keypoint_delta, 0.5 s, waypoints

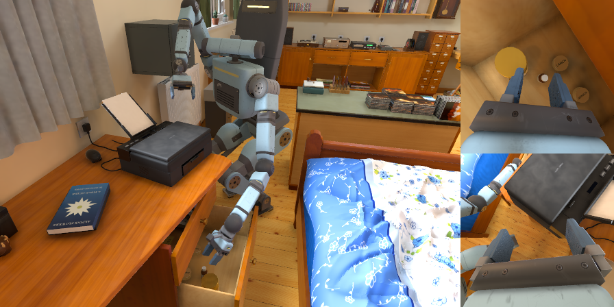R -234 428 1341, 16 69 -71, -94 -12 -32, 94. L -73 946 773, -56 73 -40, -58 0 82, 47. Camera 1102, 1 50 87, 100 -1 0

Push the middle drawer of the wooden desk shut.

L626409433485489535460490521
